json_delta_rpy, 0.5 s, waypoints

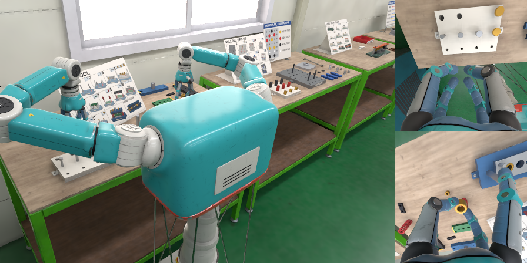R 461 -253 175, 0 0 -100, 89 45 0, 15, tips 0 -15 123, 78 0 121, 0 14 123, -78 0 121. L 402 292 215, 1 0 -100, 65 -76 0, 19, tips 0 16 123, 16 0 123, 0 -16 123, -16 0 123. Base. Camera -568 603 801, 62 -58 -53, -65 -75 7

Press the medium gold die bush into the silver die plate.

{"right": {"position": {"x": -0.7, "y": 117.9, "z": -2.3}, "rotation": {"roll": 0.2, "pitch": -0.1, "yaw": 1.5}, "grip": 0.00, "thumb": {"thumb_x": 0.0, "thumb_y": 15.6, "thumb_z": -8.8}, "index": {"index_x": -3.0, "index_y": 0.0, "index_z": 1.2}, "middle": {"middle_x": 0.0, "middle_y": -21.8, "middle_z": -13.8}, "ring": {"ring_x": 0.9, "ring_y": 0.0, "ring_z": 0.5}}, "left": {"position": {"x": -0.2, "y": -0.1, "z": 0.1}, "grip": 0.14, "thumb": {"thumb_x": 0.0, "thumb_y": -0.8, "thumb_z": 0.0}, "index": {"index_x": 0.0, "index_y": 0.0, "index_z": -0.1}, "middle": {"middle_x": 0.0, "middle_y": 0.1, "middle_z": 0.0}, "ring": {"ring_x": -0.1, "ring_y": 0.0, "ring_z": 0.0}}}
